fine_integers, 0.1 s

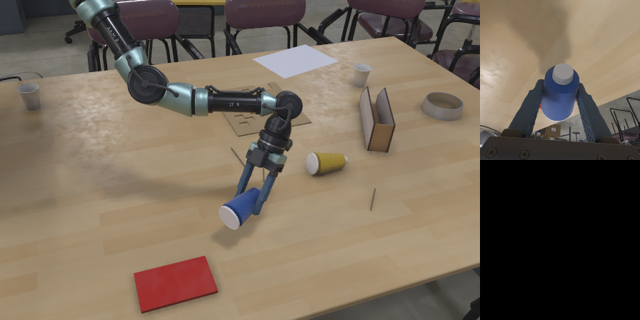R 341 -353 88, -44 -24 -87, 49 -87 0, 47. Camera 60 -1050 784, 28 75 -60, 94 -33 3
34124,-35310,8805,28228,7336,-7579,4652

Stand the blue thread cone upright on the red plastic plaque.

34125,-37169,10269,29461,5897,-6063,3660
